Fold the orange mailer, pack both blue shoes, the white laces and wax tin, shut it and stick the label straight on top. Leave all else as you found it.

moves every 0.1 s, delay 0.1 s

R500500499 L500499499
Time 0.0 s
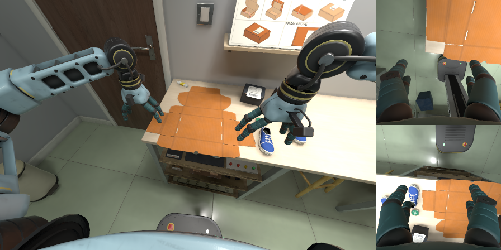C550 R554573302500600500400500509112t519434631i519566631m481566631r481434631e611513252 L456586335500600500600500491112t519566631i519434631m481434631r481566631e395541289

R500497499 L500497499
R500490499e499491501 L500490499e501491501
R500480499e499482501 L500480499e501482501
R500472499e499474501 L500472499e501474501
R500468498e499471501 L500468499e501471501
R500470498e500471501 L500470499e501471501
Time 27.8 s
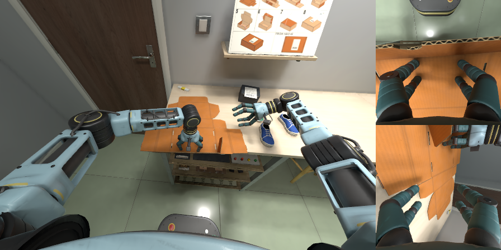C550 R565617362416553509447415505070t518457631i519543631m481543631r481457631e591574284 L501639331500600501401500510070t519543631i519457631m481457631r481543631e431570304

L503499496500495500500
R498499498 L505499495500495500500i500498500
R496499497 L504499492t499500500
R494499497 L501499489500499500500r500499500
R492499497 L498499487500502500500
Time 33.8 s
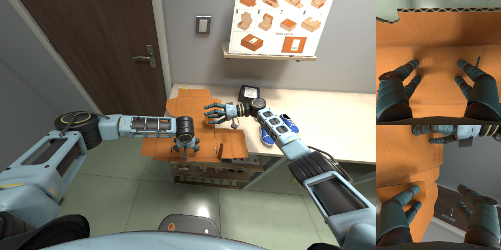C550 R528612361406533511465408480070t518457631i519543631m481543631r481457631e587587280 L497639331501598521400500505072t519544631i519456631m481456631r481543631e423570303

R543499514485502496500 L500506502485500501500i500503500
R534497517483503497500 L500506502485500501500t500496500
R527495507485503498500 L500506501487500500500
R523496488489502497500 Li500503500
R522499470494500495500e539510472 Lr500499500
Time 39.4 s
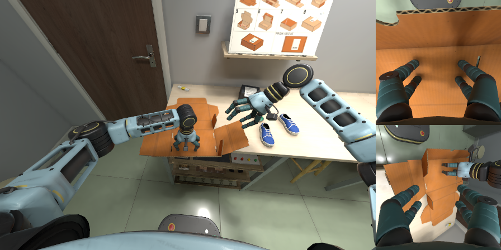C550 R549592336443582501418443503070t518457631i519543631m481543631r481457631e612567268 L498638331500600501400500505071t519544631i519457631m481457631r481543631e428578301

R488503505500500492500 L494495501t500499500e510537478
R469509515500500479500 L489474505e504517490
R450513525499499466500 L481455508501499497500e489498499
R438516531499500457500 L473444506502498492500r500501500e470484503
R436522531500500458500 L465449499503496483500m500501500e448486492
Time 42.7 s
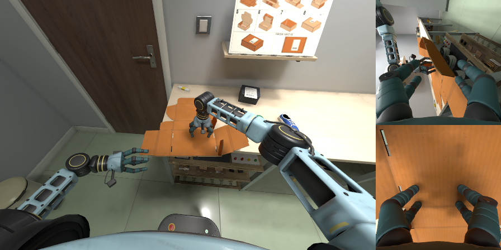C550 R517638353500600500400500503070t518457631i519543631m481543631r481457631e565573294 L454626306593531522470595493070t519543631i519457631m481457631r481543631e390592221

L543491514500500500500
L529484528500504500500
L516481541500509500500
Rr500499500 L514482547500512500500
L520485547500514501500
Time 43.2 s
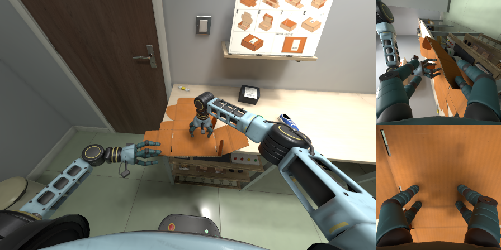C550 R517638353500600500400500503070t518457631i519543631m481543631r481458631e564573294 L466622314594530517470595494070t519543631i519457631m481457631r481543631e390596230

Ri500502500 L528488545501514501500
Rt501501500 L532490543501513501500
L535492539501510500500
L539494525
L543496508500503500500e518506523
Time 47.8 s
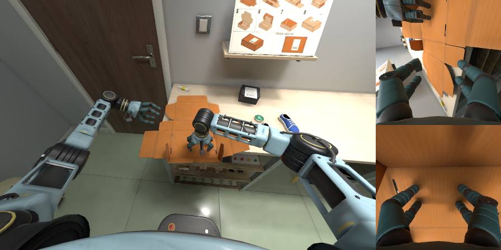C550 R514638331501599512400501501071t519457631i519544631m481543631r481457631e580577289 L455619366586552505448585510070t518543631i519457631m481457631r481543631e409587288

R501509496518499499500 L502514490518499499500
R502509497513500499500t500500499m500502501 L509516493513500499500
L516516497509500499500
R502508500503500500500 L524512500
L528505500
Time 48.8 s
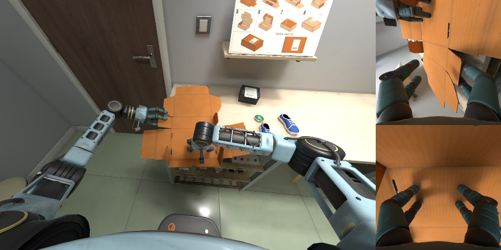C550 R514638330502595532400502501071t518456631i519543631m481543631r481457631e584578287 L466618361589543514455585528070t518543631i519457631m481457631r481544631e406596278

Rt500501501 L538470490500504488500
L545483495500504488500t500500499
L549496499500504489500
Rm500502500 L548510504r500498500
L544521507
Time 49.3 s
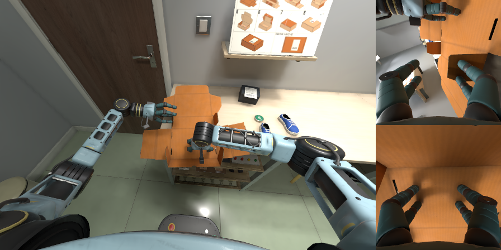C550 R514638330503595532400503501071t518457631i519543631m481543631r481457631e584578287 L482609358595529509470591529070t518544631i519457631m481457631r481545631e411598279

L534527508
L523526508t500500501
L513519506
Rm500502500 L505508502r500501500
L490489497e487497496
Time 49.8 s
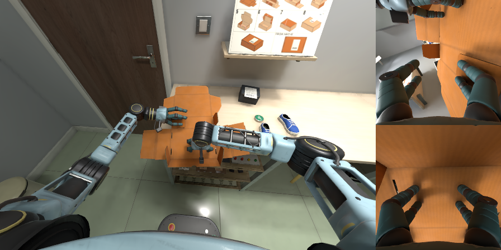C550 R514638330503595531400503501071t518457631i519543631m481543631r481457631e584578287 L492617361596527508472591530070t518543631i519457631m481457631r481543631e420601282

R502508501499500500500 L475474492499499500500
R502508502494500500500 L462472494496499502500
R502508503488500501500 L455481500492499504500
R502508504483500502500r500500501 L456493511487499506500
R502508504481500502500t500500499 L461500519482499506500
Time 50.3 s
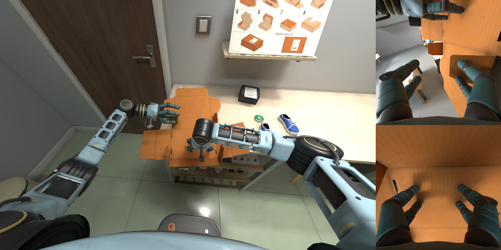C550 R514638331502597525400502501071t518457631i519544631m481544631r481457631e583578288 L481610360595530508469592525070t518543632i519457631m481457631r481543631e413599281

R502508504481500502500 L470500523479500506500
R502506504482499502500 L478497522479500507500
R500496504487493501500t501501500 L487495514485499518500
R498486505492484500500m500499500 L494495506492497531500
R495482505497470500500 L499496499499497542500
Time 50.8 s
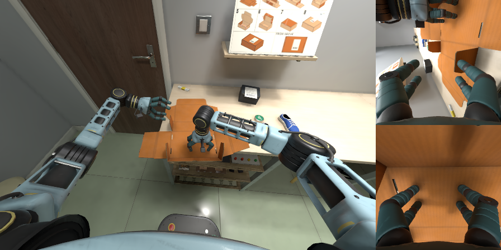C550 R514638331500600501400500495070t519457631i519543631m481545631r481457632e578576289 L470610366588547500453588501070t518543632i519457631m481457631r481544631e413587290

R494482505499459500500t500499501r500500499 L502496494502497548500
R493488504500452500500e491487507 L503496492503498550500
R493493506500449500500i500501500e489488507 L504498494503498550500
R492495508501447500500e488488507 L505499496503498550500
R492496508501447500500 L507500497503498549500
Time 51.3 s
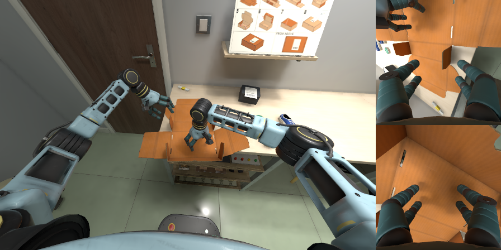C550 R511633333500600499417500444071t519456632i519543631m481544631r481457631e576572291 L470611365547588503412547501070t518543632i519457631m481457631r481544631e411579294

R492496508501447500500 L517503496503499542500
R492496507500447500500 L526507494502499532500
R492496508500447500500 L525507495502500519500
R491496507500449500500 L516505496501500510500
R493497505500463500500
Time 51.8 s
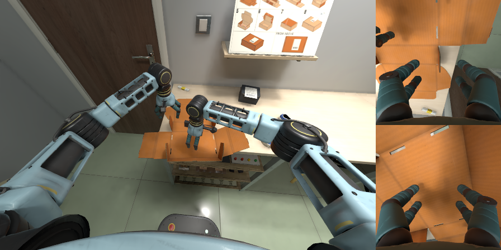C550 R508632337500600500474500403071t519456632i519543631m481544631r481457631e571569293 L476613363502600507400502500070t518543632i519457631m481457631r481544631e425571302

R496498502501478500500
hold
hold
hold
hold
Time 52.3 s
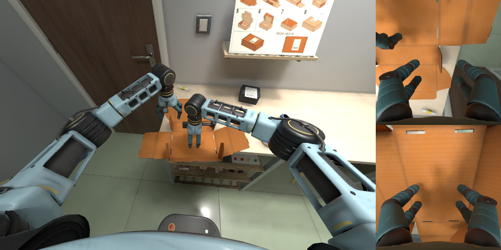C550 R507631338500600500500500400071t519456632i519543631m481544631r481457631e569568293 L477613363500600507400500500070t518543632i519457631m481457631r481544631e427571302

hold
hold
hold
R501499498 L500500498
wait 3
R501500499
Rt500497500i500503500m500503501r500496501
Rt500490501i500511501m500510502r500489502
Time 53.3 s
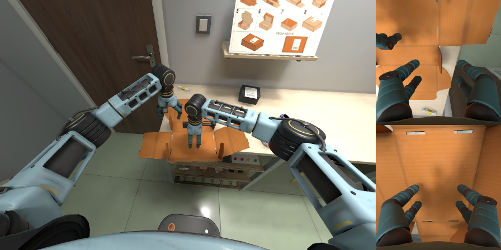C550 R507631338500600500500500400071t519456632i519543631m481544631r481457631e569568293 L477613363500600507400500500070t518543632i519457631m481457631r481544631e427571302

Rt500485501i500518501m500517501r500482501
Rt500484499i500519499m500518499r500482499
Rt499487498m500513498r500487498
Rr500493499
hold
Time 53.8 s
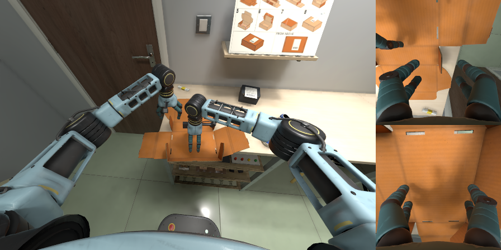C550 R507631338500600500500500400112t519436631i519564631m481564631r481436631e569568293 L476613363500600507400500500070t518543632i519457631m481457631r481544631e427571302

Rt500499500
R500500498 L500500499t500495500i500506500m500506500r500494500
R500506498 L498506498t500489500i500512500m500512500r500488500
R499513498499499500500 L495514497500499499500t500489500i500512500m500512500r500488500
R499517498 L495519497t500489500i500511500m500511500r500489500
R499518498 L496520498t500493498i500511498m500511498r500489498
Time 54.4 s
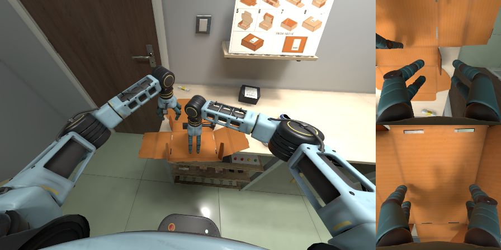C550 R507633337500600500500500400112t518434631i519565631m481566631r481434631e569569293 L476616363500600507400500500049t518533632i519467631m481467631r481533631e426572302

R499516498 L498518498t500496500i500504500m500504500r500496500
R500513499 L499516498t500492499i500511498m500511498r500489498
R500511499 L500513498t500500501i500499501m500499501r500501501
R500509499 L500512498
R500507498 L501510499t500503500i500495501m500495501r500504501
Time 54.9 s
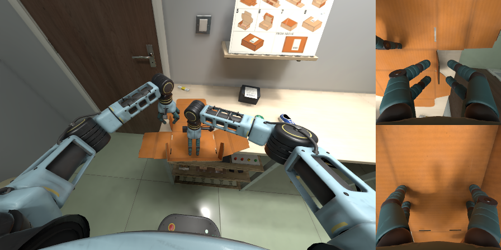C550 R506639337500600500501500400112t518433631i519566631m481566631r481433631e567572293 L475623362501600507400501500033t519525631i519476631m481476631r481524631e425575301

L501509500
Rr500501500
Rt500501500 L500504500
Rt500502501
Rm500499501r500502501
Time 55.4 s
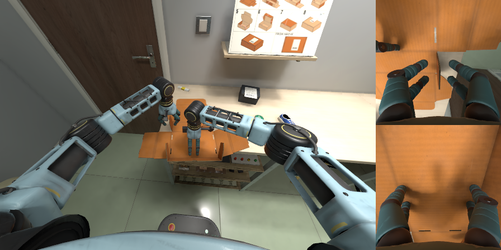C550 R506639338500600500501500400112t519433630i519566631m481566631r481433630e567572293 L475626363501600507400501500038t519527631i519473631m481473631r481527631e425577301

hold
Ri500500501
Rt500502501
Rr500502501
Rt500502501r500503501 L500499500
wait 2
L500499500m500508501r500493501
Rt500503501 Lm500515496r500485496
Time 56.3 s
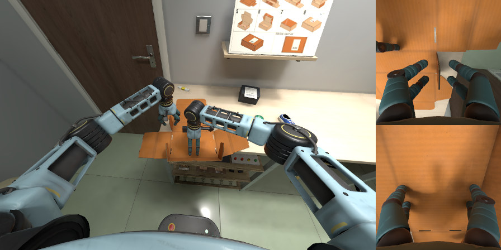C550 R506639338500600500501500400112t519434631i519566631m481567631r481434631e567572293 L475626363501600507400501500038t519527631i519473631m481473631r481527631e425577301

Lm500515496r500485496
Rm500498501 Lm500514495r500486495
Ri500499500 Lm500514494r500486494
Lm500513494r500487494
Ri500499499m500498500 Lm500513493r500487493
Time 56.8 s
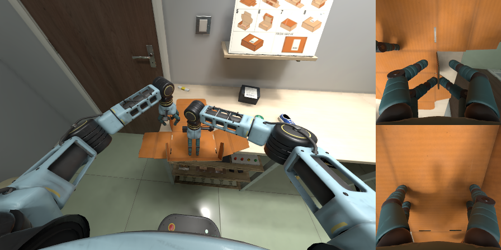C550 R506639338500600500501500400112t519434631i519566631m481567631r481434631e567572293 L475626363501600507400501500038t519527631i519473631m481492626r481508626e425576301

Rr500503502 Lm500513493r500487493
hold
Rm500497501
Ri500499501
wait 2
L501496492e494497500
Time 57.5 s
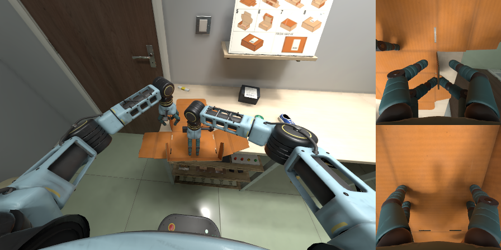C550 R506639338500600500501500400112t519434631i519566631m481566630r481433631e567572293 L475626363501600507400501500038t519527631i519473631m481493626r481507626e425577301

Ri500499501 L502492484e489499498
Rm500497502r500504501e498500500 L502490476
L502491472
Ri500498501m500496502 L501494470
L501497469
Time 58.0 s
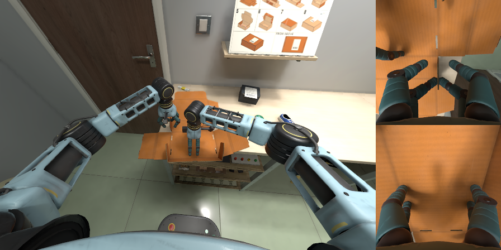C550 R506639338500600500502500400112t518435631i519568631m481568631r481435632e568572293 L476623356501600507400501499038t519527631i519473631m481493626r481507626e421576299

L501500469
R502507499499502500500i500496501m500494502r500501500 L501504469
Rt501501500i500496502 L501509470
Rt501500500m500493502 L501513471
Ri500496502r500501500 L500517474
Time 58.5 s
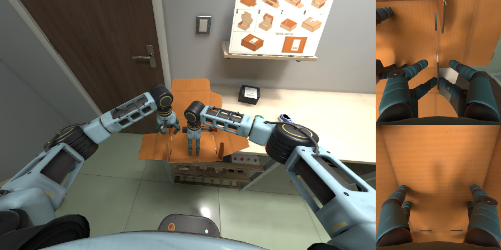C550 R506639338500600500502500400112t518435631i519568631m481568630r481435631e568571293 L476624345501600508400501499038t519527631i519473631m481493626r481507626e415579296

R501506500 L500521477
Ri500495502m500493503r500501501 L500524481
Rr500501501 L501526486
Rr500501501 L500521492
Ri500496501 L500515497
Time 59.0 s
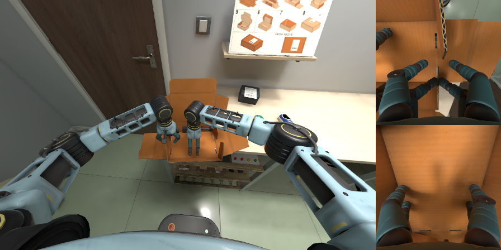C550 R506639338500600500502500400112t519433631i519566631m481566631r481433631e567572294 L476630338501600508400501500038t519527631i519473631m481493626r481507625e412583293

hold
hold
hold
Rt500503501
R502504499t500508500i500493500m500492500r500508501
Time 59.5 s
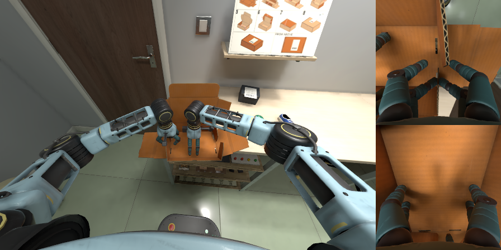C550 R506639338500600500501500400112t519433631i519565631m481565632r481433631e567572294 L476632337501600508400501500038t519527631i519473631m481493626r481507625e411584292

R504490496501505500500t500513501i500488500m500488500r500514501
R506474492502511500500t500514501i500488500
R507465489505523500500t500514500i500487500m500487500r500514500
R507463487507534501500t500512500i500488500m500489500r500511500
R506468486508543502500t500506500i500490499m500490499r500511499
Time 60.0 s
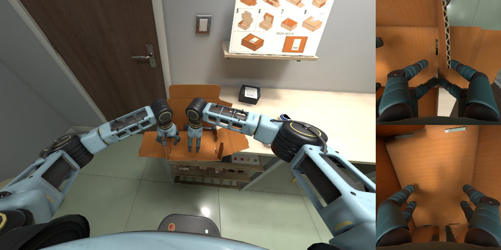C550 R508632335500600503487503401086t519450631i519552631m481552631r481447631e571570293 L476633336501600508400501500038t519527631i519473631m481493626r481507625e411584291

R505472486508547504500t500505499i500495500m500496500r500505500
R505474486508548505500t500502500m500498500r500503500e518495496
R505476485509547506500t500512500i500484500m500484500r500516500e517496496
R504478483509547507500t500501500i500498500m500498500r500502500e515497496
R502481477509546508500t500498499i500501499m500501499r500499499
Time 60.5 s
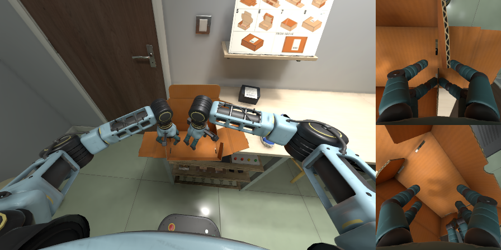C550 R510621331499599515431510428062t519461631i519539631m481539631r481461631e579567291 L476633336501600507400501500038t519527631i519473631m481493626r481507625e411584291

R499486462510541509500
R496491446512536509500
R493496434513532509500m500501499
R491502429513529509500
R489511431512527510500
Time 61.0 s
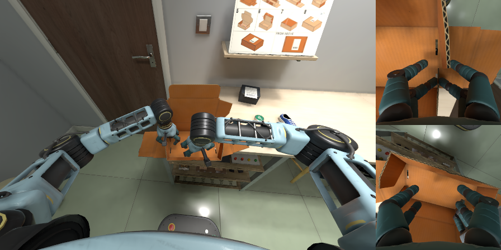C550 R509617314500595531404508474070t519456630i519543630m481543630r481457630e584570289 L476633336501600507400501500038t519527631i519473631m481493626r481507625e411584291

R487523438511523509500
R485539455508517507500
R484549475
R485539498
R488520515
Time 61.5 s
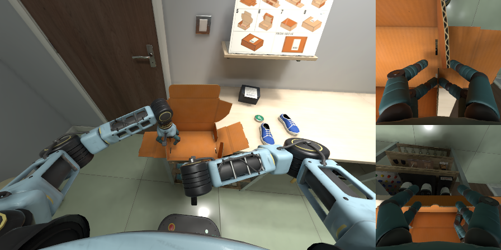C550 R503628296500591542400500499071t519456630i519543630m481543630r481457630e579581287 L476633337501600507400501500038t519527631i519473631m481493626r481507625e412584291

R490502526
R493493531
R495491530
R497491527
R499493519
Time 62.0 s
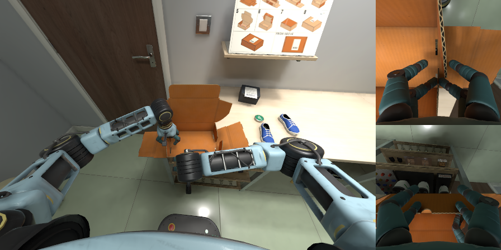C550 R500630306500591542400500500071t519456630i519543630m481543630r481456630e576581288 L476633337501600507400501500038t519527631i519473631m481493626r481507625e411584291

R500496511
hold
hold
Rr500501499
hold
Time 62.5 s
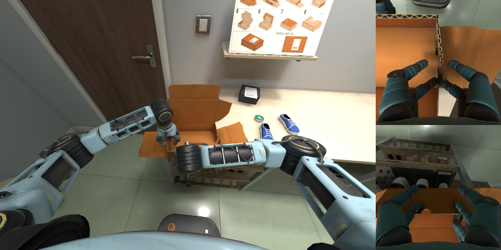C550 R500629309500591542400500500071t519456630i519543630m481543630r481456630e576579288 L476633337501600508400501500038t519527631i519473631m481493626r481507625e411584291

hold
R500500501r500501500
R501500502
hold
R501499502
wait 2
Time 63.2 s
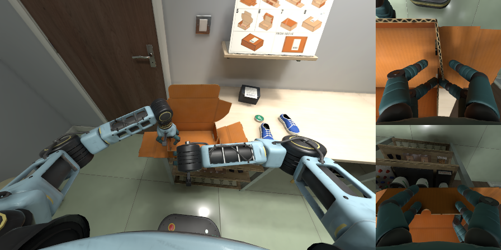C550 R500629310500591542400500499071t519456630i519543630m481543630r481457629e576579288 L476633337501600507400501500038t519527631i519473631m481493626r481507625e411584291

hold
Rm500502501
R500500499 Lt500492500i500507500
Lt500485500i500511499
Rm500502500 Lt500480495i500515496
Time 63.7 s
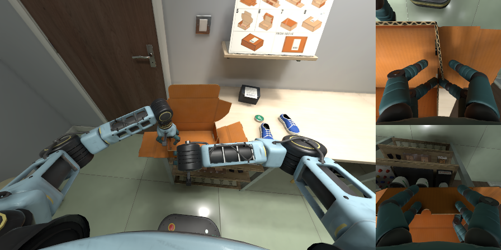C550 R500629310500591542400500499071t519456630i519543630m481543630r481457629e576579288 L476633337501600507400501500035t519525631i519474631m481493626r481507625e411584291

Lt500479493i500514496
Lt500480492i500514495
Rm500502499 Lt500483493i500514494
Lt500483491
Lt500481487
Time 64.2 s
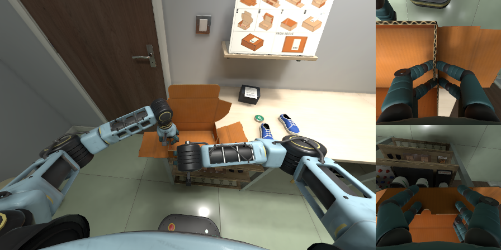C550 R500629310500591542400500499071t519456630i519543630m481543630r481457629e576579288 L476633337501600507400501500000t518501626i519487629m481493626r481507625e411584291

hold
L500501499
hold
hold
R518497489499499502500m500500499e521495495
R537495480498499504500m500499500
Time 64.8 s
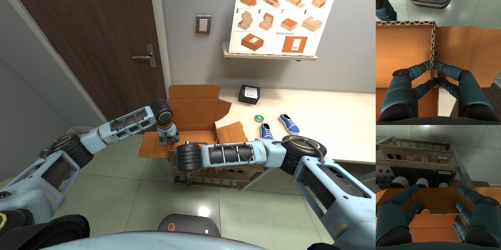C550 R500629310500591542400500499071t519456630i519543630m481544630r481457629e576579288 L476633336501600507400501500000t518497625i519484629m481493626r481507625e411584291

R557494479494497513500
R567495485490495522500
R572496491487493530500
R574496495485492533500
R574495498485493534500
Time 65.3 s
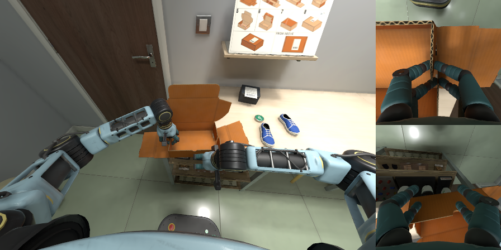C550 R521627304476592531403477495071t519456630i519543630m481543630r481457629e604575273 L476633336501600507400501500000t518497625i519484629m481493626r481507625e411584291

R573494501484493534500
R574493504484494534500r500499500
R573493507485494534500
R567495518487495532500
R558496530490496530500
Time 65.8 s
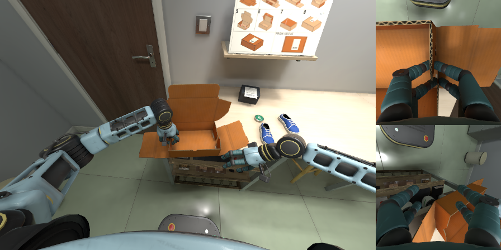C550 R551626304434575504425434497071t519456630i519543630m481543630r481457629e625561240 L476633337501600507400501500000t518497625i519484629m481493626r481507626e411584292

R543499545494497525500
R529502556497498520500e483524542
R514502564499499513500e476525553
R502500565500500508500e471521556
R493489553500501508500
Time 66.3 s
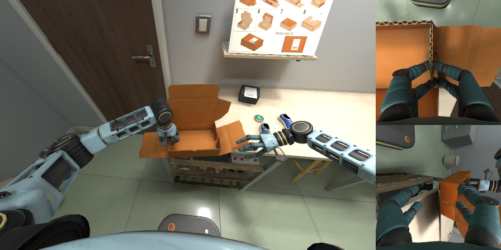C550 R562626322417555497445417499071t519456630i519543630m481543630r481457629e621567250 L476633337501600507400501500000t519497625i519484629m481493626r481507626e411584291

R486476536500501511500
R483465519500501516500
R480459508500500520500
R475458502500500522500e495513499
R467460499500500522500e493520498
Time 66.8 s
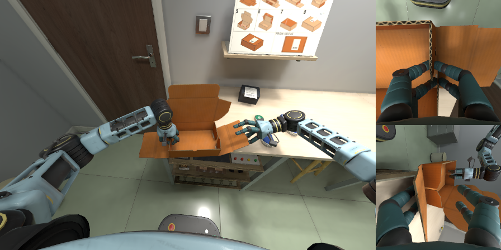C550 R557616334408539498461408500071t519456630i519543630m481543630r481457629e614572262 L476633336501600507400501500000t519497625i519484629m481493626r481507626e411584291

R458467498500500519500e490526497
R451473498500500514500t500501500e487528498
R445483498500500507500
R442491498500501501500
R443502498500501494500
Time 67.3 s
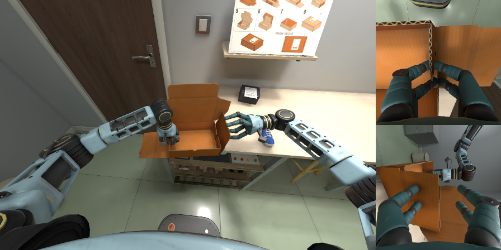C550 R540604334402520497480402500071t519456630i519543630m481543630r481456629e611580261 L476633336501600507400501500000t519497625i519484629m481493626r481507626e411584291

R448511498500501490500
R458516498500500488500
R471516498501500490500t499502500
R500505499501500498500
R529492499500500507500e508497492
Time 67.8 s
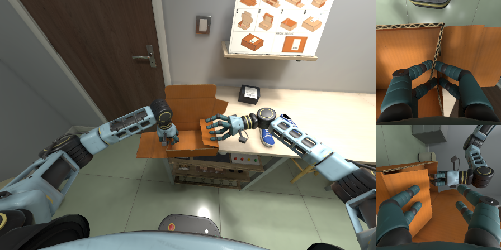C550 R524608333405532498468405500069t518458630i519543630m481543630r481458629e607582265 L476633336501600507400501500000t518497625i519484629m481493626r481507626e411584291

R553486500500501512500t500499500r500498501
R565486501500500512500t500498500
R570494503500500508500t500497500
R570502505
R568512510500500497500e499492508
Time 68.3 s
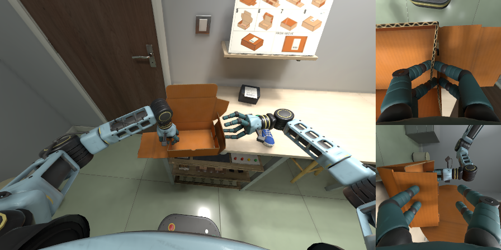C550 R543605334402521498479402500070t518457630i519543630m481543630r481456630e611581261 L476633336501600507400501500000t518497625i519484629m481493626r481507626e411584291

R563522513500500491500
R552535513500500487500
R536545510500500487500t501500500
R506545505500500490500
R478538501500500493500
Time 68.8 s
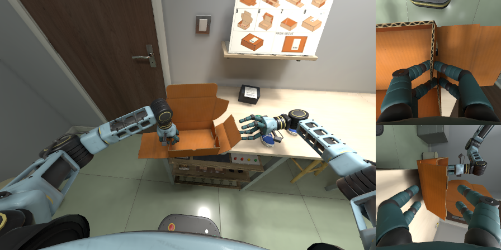C550 R564616339405531498469405500071t519456630i519543630m481543630r481456630e608580265 L476633336501600507400501500000t518497625i519484629m481493626r481507626e411584291

R461525499500500497500
R456514498500500500500r500501500
R456505498500500502500i500496500e495506500
R458500498501500501500i500495500
R460494498501500495500i500494500
